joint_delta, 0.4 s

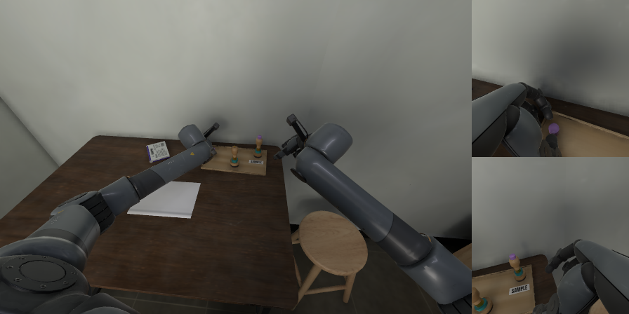R joints 48 28 -48 104 26 -72 100, 636 57 149, 12 61 -78, 95 -31 -9, 33, tips 17 12 124, 27 80 125, 6 44 75, -13 40 66. L joints 30 49 -33 83 25 -57 99, 715 363 8, 36 -35 -86, -59 -81 8, 12, tips 18 -27 107, 26 -66 108, 6 -44 75, -13 -40 66. Torso joints 539. Base. Head 21 41. Camera 129 30 552, 70 26 -66, 35 -94 0

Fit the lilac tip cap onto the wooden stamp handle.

R500499500499500500500501t500500500i500500500m500500500r500500500 L504490495486493507501499t500499500i500501501m500500499r500500500 B500500500 E501500
